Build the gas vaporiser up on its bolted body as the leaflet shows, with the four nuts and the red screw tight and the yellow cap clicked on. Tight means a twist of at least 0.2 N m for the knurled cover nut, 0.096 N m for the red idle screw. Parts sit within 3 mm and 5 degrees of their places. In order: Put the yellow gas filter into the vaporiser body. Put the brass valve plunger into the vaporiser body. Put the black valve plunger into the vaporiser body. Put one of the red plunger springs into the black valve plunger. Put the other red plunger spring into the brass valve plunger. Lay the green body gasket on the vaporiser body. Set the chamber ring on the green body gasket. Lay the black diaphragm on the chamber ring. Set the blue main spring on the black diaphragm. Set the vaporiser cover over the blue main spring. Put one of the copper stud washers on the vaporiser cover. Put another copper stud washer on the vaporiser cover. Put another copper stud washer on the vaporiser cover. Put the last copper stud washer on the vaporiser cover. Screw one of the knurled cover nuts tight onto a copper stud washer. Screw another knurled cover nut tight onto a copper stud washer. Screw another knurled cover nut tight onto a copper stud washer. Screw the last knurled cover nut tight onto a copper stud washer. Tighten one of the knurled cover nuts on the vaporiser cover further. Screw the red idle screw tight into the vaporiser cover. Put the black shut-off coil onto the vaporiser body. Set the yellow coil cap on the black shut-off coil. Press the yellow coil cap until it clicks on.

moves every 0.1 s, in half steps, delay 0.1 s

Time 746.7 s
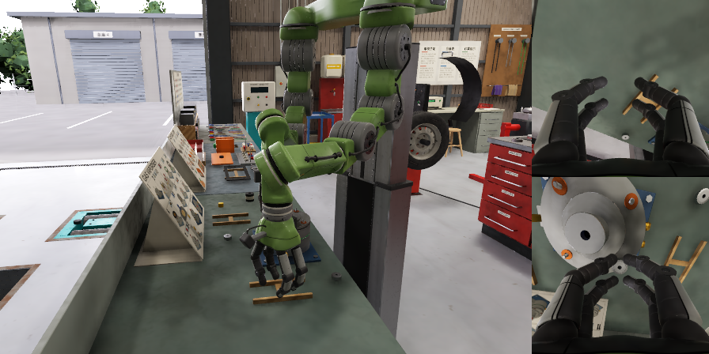C516 R506597488500600500545500411007t519489647i518512646m482511646r482489646e525554560 L507606415500600500435500576037t519527646i518474647m482474647r482527646e557542474

R501504504498378500500
R501512504498378500500
R501516504500378500500
R500514502500386500500e500484502
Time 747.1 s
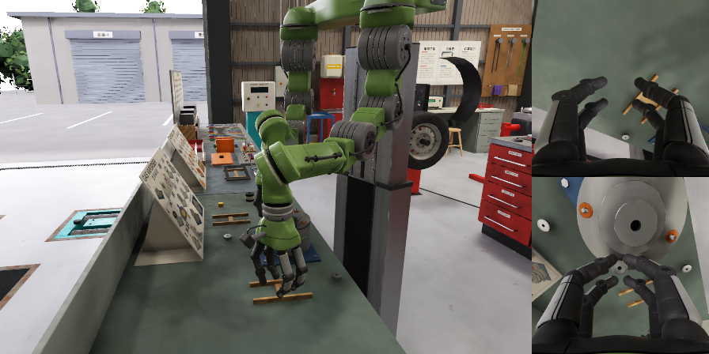C516 R506599488500600500597500477007t519489647i518512646m482511646r482489646e525552561 L507606415500600500435500576037t519527646i518474647m482474647r482527646e557542474

R500508502500426500500
hold
hold
Rt499499500
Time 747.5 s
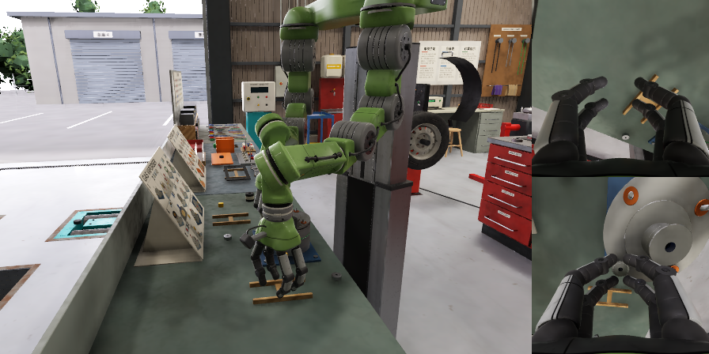C516 R506600487500600501595499531006t519489647i518511646m482511646r482489646e525549561 L507606415500600500435500576037t519527646i518474647m482474647r482527646e557542474

Rt499503500m500498500r500502500
Rt500505500m500496500r500505500
Rt500505500m500496500
Rt500506499m500495500r500505500
